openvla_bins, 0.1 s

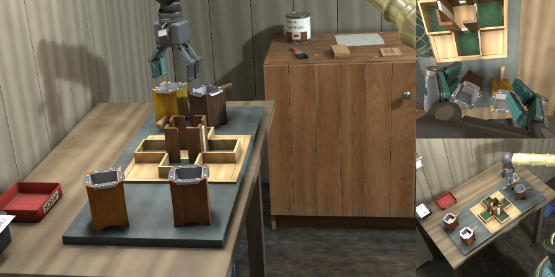R -86 -170 1855, 8 93 37, -85 -13 51, 98. Camera 727, -8 -92 -38

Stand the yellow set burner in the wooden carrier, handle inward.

124 126 148 128 121 125 223
